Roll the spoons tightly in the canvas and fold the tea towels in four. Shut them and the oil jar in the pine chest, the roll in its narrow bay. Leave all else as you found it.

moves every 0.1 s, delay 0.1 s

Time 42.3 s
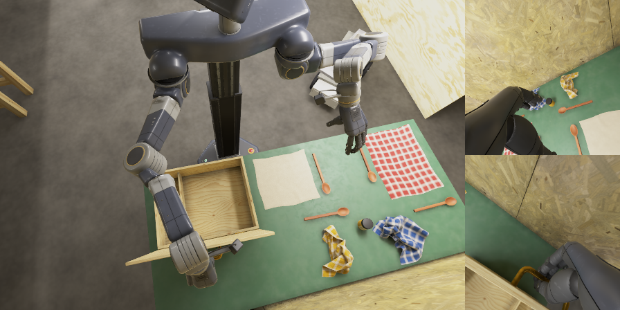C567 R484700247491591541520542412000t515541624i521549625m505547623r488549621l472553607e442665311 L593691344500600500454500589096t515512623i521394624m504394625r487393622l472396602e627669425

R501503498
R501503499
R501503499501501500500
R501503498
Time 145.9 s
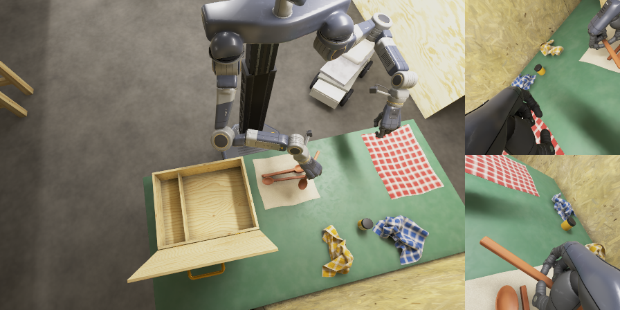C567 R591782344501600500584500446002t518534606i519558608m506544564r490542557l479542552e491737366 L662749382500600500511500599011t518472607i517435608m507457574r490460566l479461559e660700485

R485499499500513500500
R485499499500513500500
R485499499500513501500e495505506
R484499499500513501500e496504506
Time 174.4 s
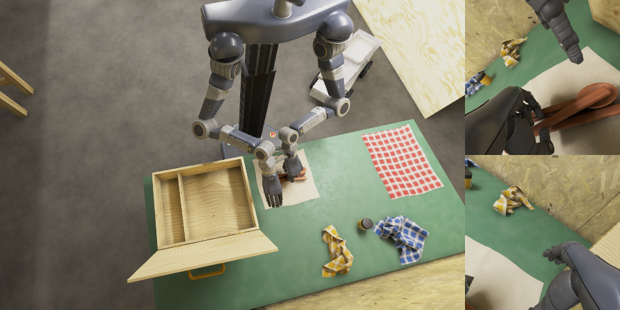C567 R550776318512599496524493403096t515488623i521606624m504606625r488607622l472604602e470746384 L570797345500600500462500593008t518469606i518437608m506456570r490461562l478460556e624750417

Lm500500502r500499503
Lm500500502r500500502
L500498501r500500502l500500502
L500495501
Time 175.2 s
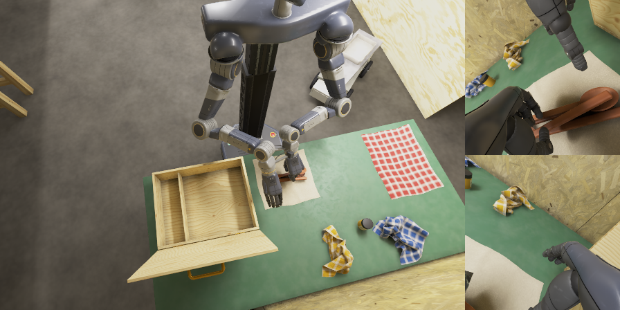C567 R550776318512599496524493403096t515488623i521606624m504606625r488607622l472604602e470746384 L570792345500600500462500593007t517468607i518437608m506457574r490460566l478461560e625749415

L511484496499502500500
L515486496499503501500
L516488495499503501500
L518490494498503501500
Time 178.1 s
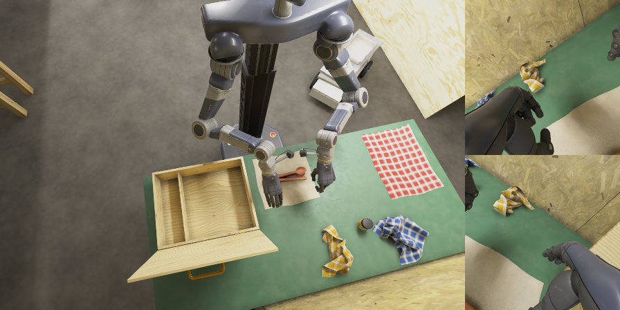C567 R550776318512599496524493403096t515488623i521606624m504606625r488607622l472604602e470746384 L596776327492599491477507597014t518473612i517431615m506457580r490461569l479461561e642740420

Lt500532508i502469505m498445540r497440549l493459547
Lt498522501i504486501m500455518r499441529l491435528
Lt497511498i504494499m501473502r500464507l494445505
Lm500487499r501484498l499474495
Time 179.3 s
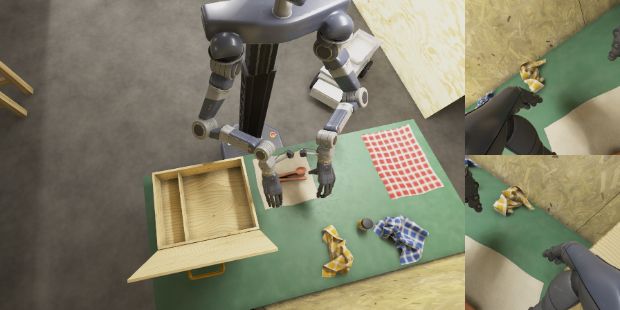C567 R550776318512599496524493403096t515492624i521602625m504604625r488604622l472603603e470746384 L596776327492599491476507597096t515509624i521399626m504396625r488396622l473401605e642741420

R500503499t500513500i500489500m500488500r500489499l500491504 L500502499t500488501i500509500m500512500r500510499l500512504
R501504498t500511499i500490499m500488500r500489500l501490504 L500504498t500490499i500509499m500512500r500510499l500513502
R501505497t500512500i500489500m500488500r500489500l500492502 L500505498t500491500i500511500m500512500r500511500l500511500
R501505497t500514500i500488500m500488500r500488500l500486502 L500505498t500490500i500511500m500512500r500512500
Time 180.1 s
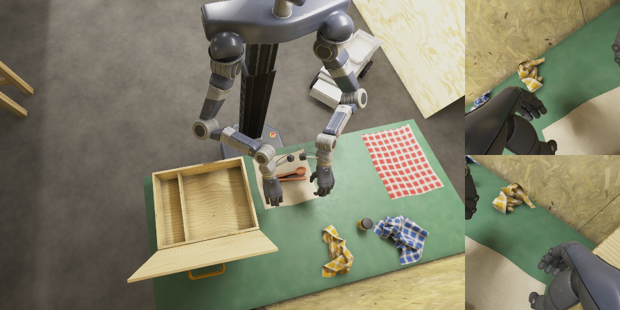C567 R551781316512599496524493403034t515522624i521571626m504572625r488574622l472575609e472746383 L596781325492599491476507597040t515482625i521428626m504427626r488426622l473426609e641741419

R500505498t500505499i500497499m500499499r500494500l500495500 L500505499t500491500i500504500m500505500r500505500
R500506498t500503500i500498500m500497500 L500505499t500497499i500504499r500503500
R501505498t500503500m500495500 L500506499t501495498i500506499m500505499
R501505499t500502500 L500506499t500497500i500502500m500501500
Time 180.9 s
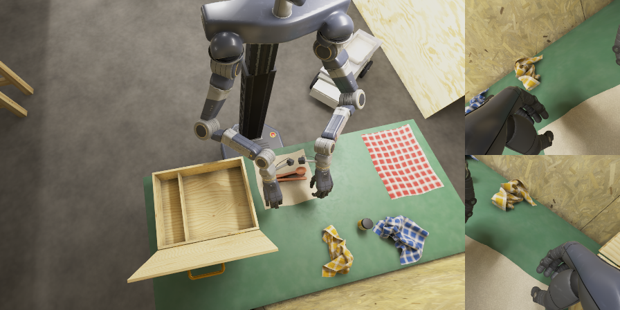C567 R552786313512599496524493403021t515530624i521565625m504568625r488568622l472570609e473747384 L596786323492599491476507597025t515472624i521434625m504432626r488432621l472430609e639742419

R501506499t500496501 L499505499
R501506499 L500506499m500500499
R500506499 L500506499e501498497
R500506499 L500506500
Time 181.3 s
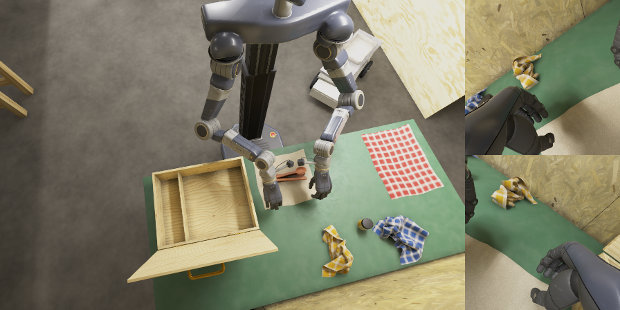C567 R552789312512599496524493403026t515526625i521567625m504567625r488568622l472570609e473747384 L596789322492599491476507597026t515474625i521433625m504432625r488432621l472430609e638743419

R500505499 L500505500
R500503500 L500504500
R500502500
L500500501
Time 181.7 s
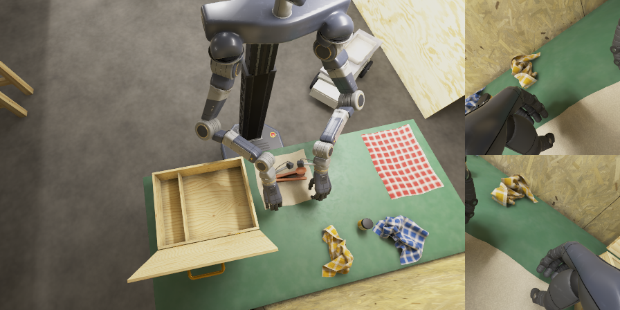C567 R552791312512599496524493403026t515526625i521567625m504567625r488568622l472570609e474747384 L596791322492599491476507597026t515474625i521433625m504432625r488432621l472430609e638743418

R499499501
hold
hold
R500501501 L500501501
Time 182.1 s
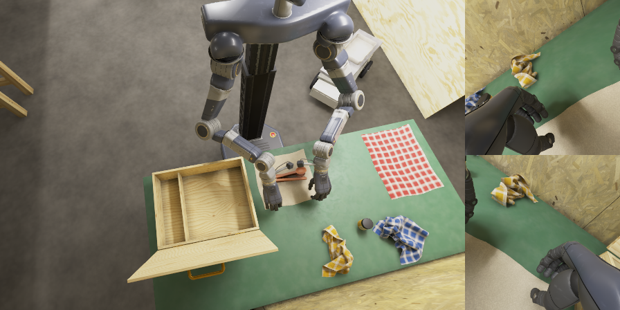C567 R552791312512599495524493403026t515526625i521567625m504567625r488568622l472570609e474747384 L596791322492599491476507597026t515474625i521433625m504432625r488432621l472430609e638743418

R500503501e499498497 L500503501
R500505501 L500505501
R499507501 L499508501
R500509502 L499510501
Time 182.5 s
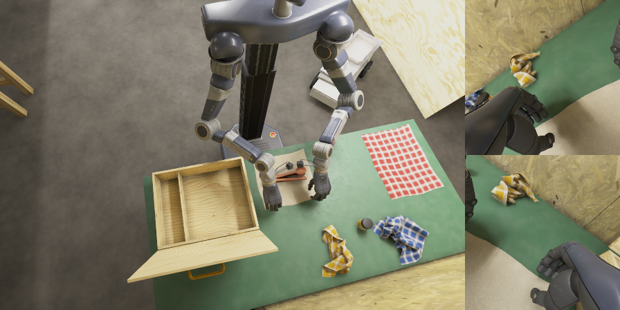C567 R552793312512599495524493403026t515526625i521567625m504567625r488568622l472570609e474747384 L596793322492599491476507597026t515474625i521433625m504432625r488432621l472430609e638743419

R500509502 L500509501
R500508501 L500508501
R500506501 L500506501
R499503501 L500503501501500501500
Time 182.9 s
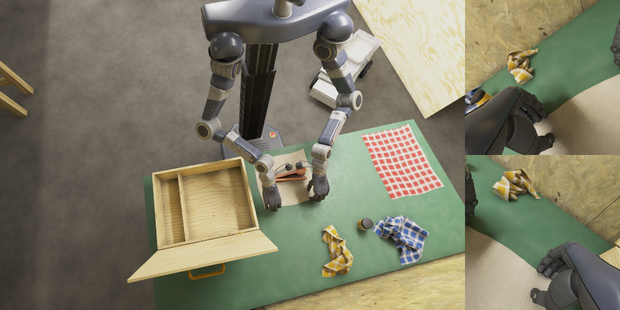C567 R552797312512599496524493403026t515526625i521567625m504567625r488568622l472570609e474748385 L596797322492599491476507597026t515474625i521433625m504432625r488432621l472430609e637744419

hold
R500500501 L500499501
hold
hold
L500500501
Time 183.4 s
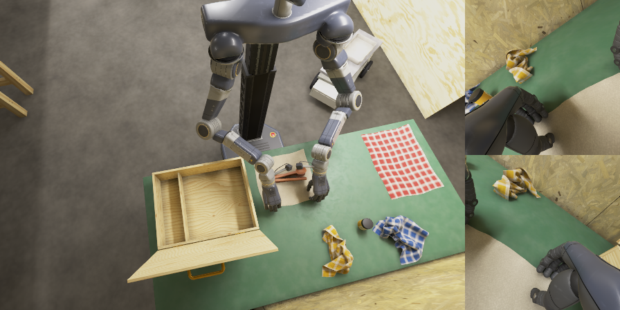C567 R552798312512599496524493403026t515526625i521567625m504567625r488568622l472570609e474748385 L596797322491599492476506597026t515474625i521433625m504432625r488432621l472430609e637744419

R500501501 L499501501
R500502501 L499502501
R500503501 L500503501
hold
L500502500
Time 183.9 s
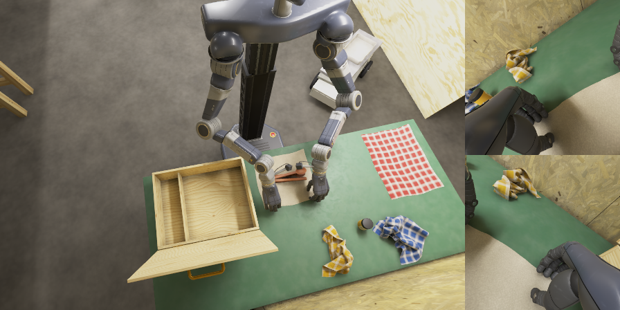C567 R552798312512599495524493403025t515527624i521567625m504567625r488568622l472570609e475748385 L596798322491599491476506597026t515473624i521433625m504432625r488432621l472430609e636744419

Lt500501500
hold
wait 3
Rt500505500i500495500m500496500r500495500l500495500 Lt500496500i500504500m500504500r500505500l500505500
hold
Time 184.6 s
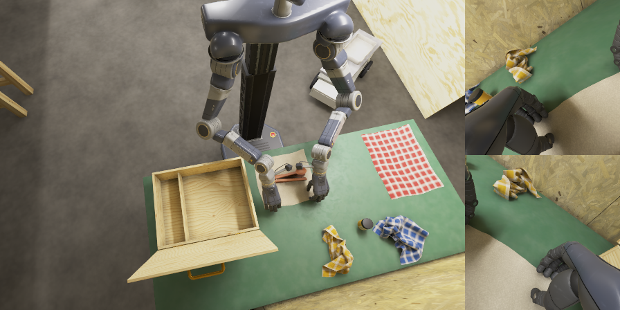C567 R552798312512599496524493403026t515526624i521567625m504567625r488568622l472570609e475748385 L596798322491599492476506597026t515474624i521433625m504432625r488432621l472430609e636744419

Rt500506500i500495500m500495500r500494500l500494500 Li500504500m500504500r500505500l500505500
Rt500505500i500495500m500495500r500494500l500494500 Lt500496500i500504500m500505500r500505500l500505500
Rt500505500i500495500m500495500r500494500l500494500 Lt500496500i500504500r500505500l500505500
Rt500505500i500495500m500495500r500494500l501494500 Lt500496500i500504500m500505500r500505500l500505500
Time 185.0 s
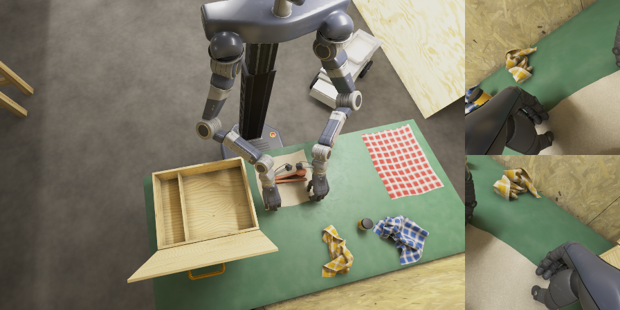C567 R552798312512599496524493403014t515532625i521560625m504561625r488560622l472562609e475748385 L596798322491599492476506597017t515470624i521439625m504438625r488439622l472437609e636744419

Rt500505500i500495500m500495500r500494500l501494500 Lt500496500i500505500m500505500r500505500l501505500
Rt500505500i500495500m500495500r500494500l500494500 Lt500496500i500505500m500505500r500505500l501505500
Rt500506500i500495500m500495500r500494500l500494500 L500502501t500495500i500505500m500505500r500505500l500505500
Rt500506500i500494500m500495500r500494499l500494500 Lt500495500i500505500m500505500r500505500l500505500
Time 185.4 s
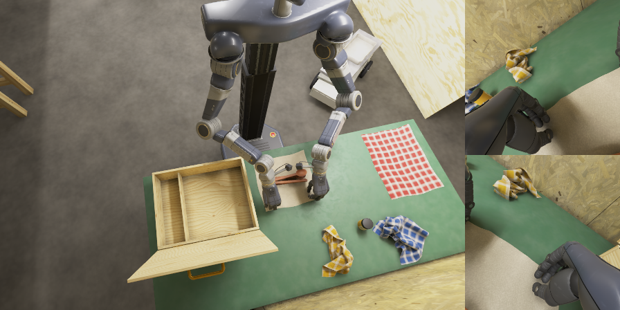C567 R552798312512599496524493403003t515537625i521554626m504555625r488553622l472554610e475748385 L596798322491599492476506597007t515466624i521444625m504444625r488445622l473443609e636744419

Rt500506500i500494499m500495500r500495499 Lt499495500i500505500m500505500r500505500l500505500
Rt499507500i500494499m500495500 Lt499495500i500505500m500505500r500505500l500505500
Rt499507499m500495500 Lt500494500i500506499m500505500r500504500
R499504501t500510496i499495498m500498499 Lt500493500m500505500
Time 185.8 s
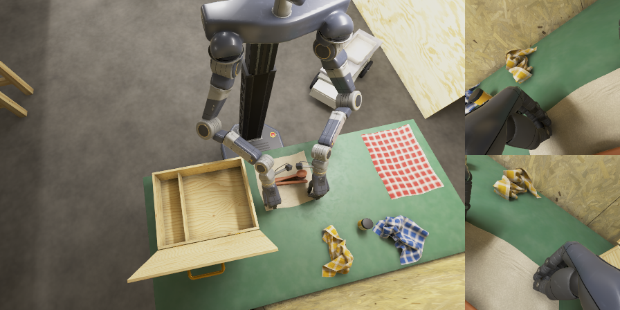C567 R552798312512599495524493403000t515540626i522551626m504550626r488547621l472549610e475748385 L596798322491599491476506597000t515462625i521449626m504449626r488451622l472449609e636744419

Rt502523492i498488495m501493497 Lt500492499
R499503501t504533486i497483493m501491496 Lt500492499i500501500m500502499
R499503500t504534485i497483492m501491496 Lt501485494i499508497m501504497
Lt503475489i498514494m501507496
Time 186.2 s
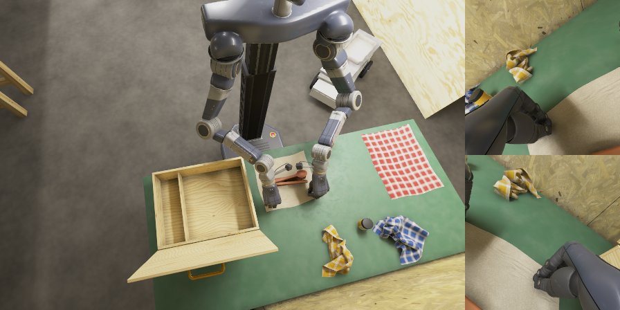C567 R552798312512599495524493403000t514543625i522549625m504546625r488547621l472549610e475748385 L596798322491599491476506597000t515460626i521449626m504452626r488453622l472451609e636744419

Lt504467485i498519492m501509496
hold
hold
R499503501
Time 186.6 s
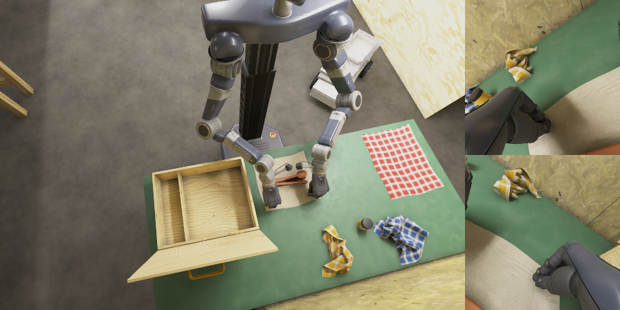C567 R552798312512599495524492403000t514546625i523550626m504545624r488547621l472549610e475748385 L596798322491599491476506597000t513456625i520450625m503455624r488453622l472451609e636744419

L500502501
R499503501 Lm502506497
hold
R499504501
hold
L499503501
Li498520491
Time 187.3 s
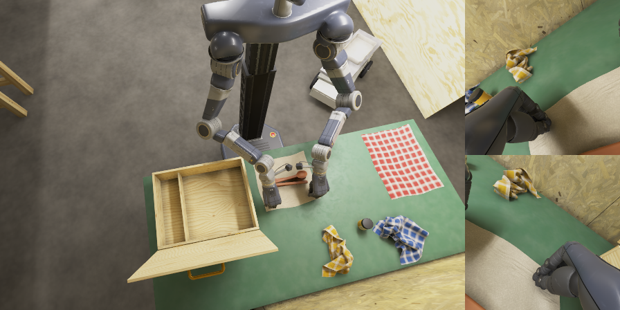C567 R552798312512599495524492403000t514546625i523550626m504545624r488547621l472549610e475748385 L596798322491599491476506597000t514454625i521449626m504455624r488453622l472451609e636744419

R499503501 L499502501
hold
hold
R499504501
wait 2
R499502502 L499501502499501500500
R499500502500501500500 L499498502
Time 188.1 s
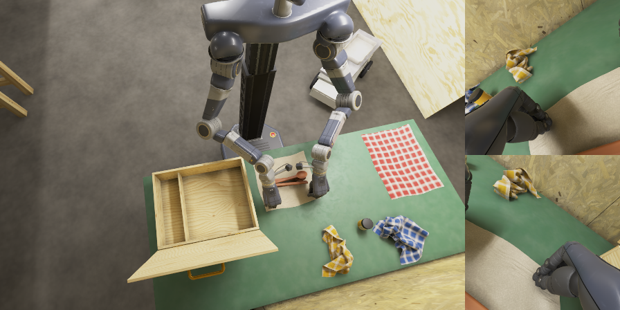C567 R552798312512599495524492403000t514546625i523550626m504545624r488547621l472549610e475748385 L596798322491599491476507597000t515454624i523449626m504455624r488453622l472451609e636744419

R499497503499501500500 L499495503498500499500
R498493504498500499500 L499492503i496519491m501506496
R498490504498500499500 L498491504497500499500
R499490504498500500500 L499490504497500499500
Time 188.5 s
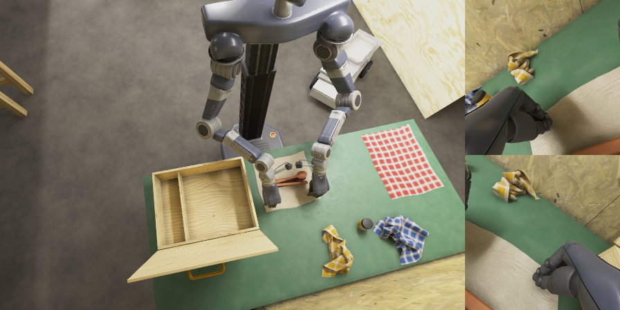C567 R552796313513599493523490403000t514547624i523550626m504545625r488547621l472549610e474749387 L596795322492599488477510597000t515453624i523449626m504455625r488453622l472451609e636745421

R500491503498500500500 L499491504498500500500
R499492503498500499500t501498500i498500500m500505501r500504500l500503500 L500492503498500500500t500504500i498501499m500495501r500496500l500496500
R499493502498500499500t501497500l500504500 L499493503498500499500
R500495502 L499495503i498502499
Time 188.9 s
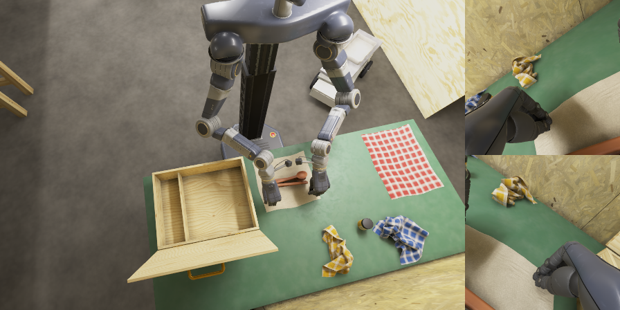C567 R552792313513599490523487404000t515544625i522552626m504547625r488550621l472551609e474750389 L596792323493599485477513596000t515456624i522447626m504452625r488450622l472448609e636746423

R500497502 L500497502499500500500t500495498i499506498m499499500
Rt500502499i499497499 L500499501t500497499i500504499m499499500
Ri500498499
Ri500498499
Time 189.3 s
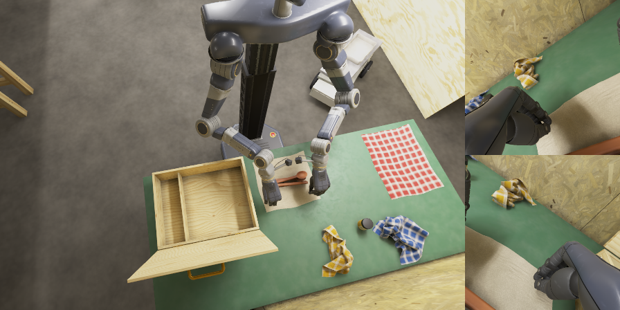C567 R552792314513599490523487404000t514542625i521551626m504550625r488551621l472553610e474750389 L596791324493598484477514596000t515457624i522448626m504451625r488449622l472447609e636746424

Rt501503499i500498499 Li499503499
Rt501504499 Lt500498499
Ri499497499m500500499 Lm501500500
hold
Lt500497499
Ri500497499m501499500
hold
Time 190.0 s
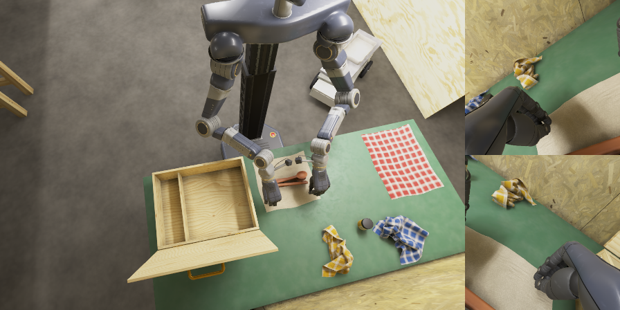C567 R552792314513599490523487404000t514543625i521552626m504550625r488551621l472553610e474750389 L596791323493598484477514596000t515457624i522448626m504451625r488449622l472447609e636746424

hold
Li500503499
Rt501503498i500498499
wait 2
Rt500504498i500497499
Rt500504499
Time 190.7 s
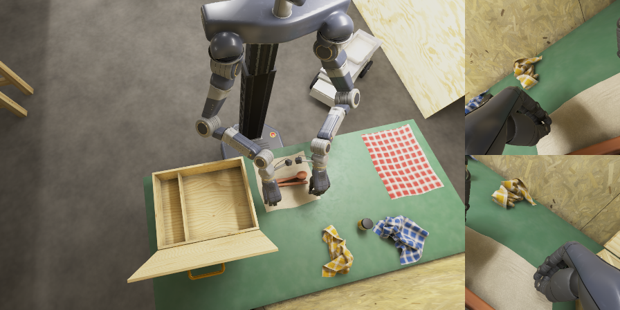C567 R552792314513599490523487404000t514542624i522551626m504550625r488551621l472553610e474750389 L596791323493598484477514596000t515457624i522448626m504451625r488449622l472447609e636746424

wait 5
Li500502499
hold
Lt500497498
hold
Rt500502499i499500500m500502500r500502501l500502500 Lt499500499i500501500m499498501r500498500l500499500
R500500500t500490501i500510502m499511501r499512502l498511501 Lt499511501i501490502m499488502r499490501l499490501
Rt500476501i502523502m500520502r500519501l498521501 L499500500501500500500t499525501i501478501m500479502r499479501l499479501
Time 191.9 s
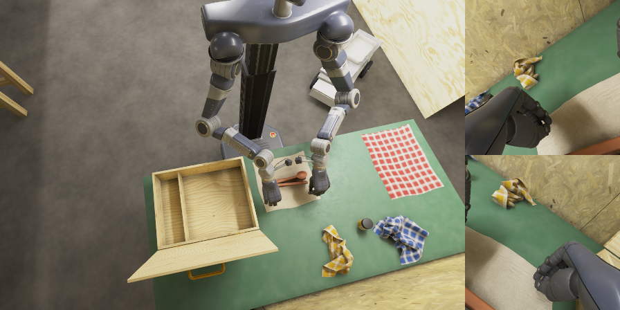C567 R552792314513599490523487404000t514542624i522552626m504551625r488552622l472554610e474750389 L596791323493598484477514596000t515457623i523447626m504450625r488448622l472446609e636746424

R500499500501500501500t500472500i500530500m500522500r500521500l499523500 Lt500528500i500474499m500477500r500477500l500479501
R500499500i499519498m500516499l502517499 L499499500501500500500t500520500i499480499l501485500
R500500500501500500500m500512499r500512499l502510499 L499499500502500500500i498491499m500488499r501489499l501490499
R499500500502500500500 Ll501494499
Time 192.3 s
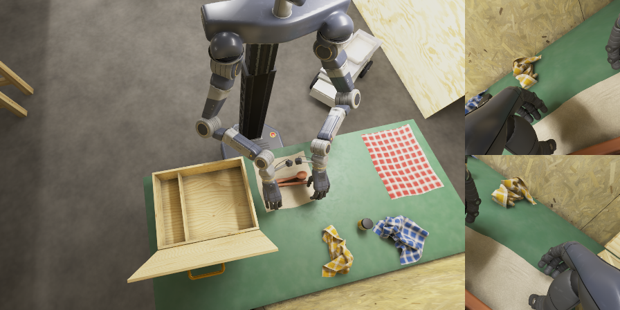C567 R552792313513599491523488403046t514515624i522580626m504574625r488574622l471579610e474750388 L595791323493599486477512596047t514485624i523421626m504426626r487424622l472423611e636746423

Rt501500500 L500500501501500501500m500496500l501496499
R500499501501500500500i500499500 L500500500501500501500
R500500500501500500500 L500500500502500500500t501499500i500500499
R499500500501500501500 L499500500
